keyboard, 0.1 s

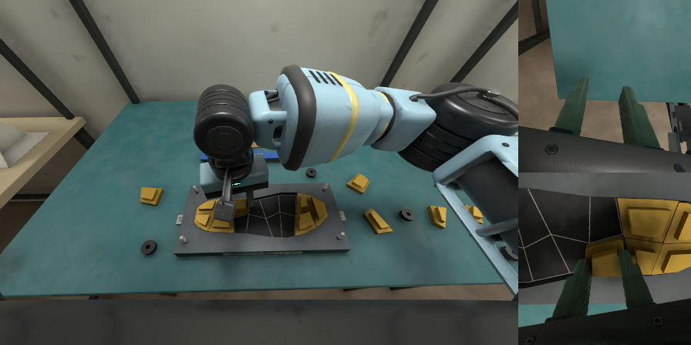R -41 340 185, 1 100 0, -98 1 -22, 29. L -456 263 107, 0 100 -1, 99 0 -17, 32. Base. Head 0 52. Camera 389, 0 78 62, 100 0 0

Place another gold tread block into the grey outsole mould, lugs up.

R> a1 f1 w1 x12
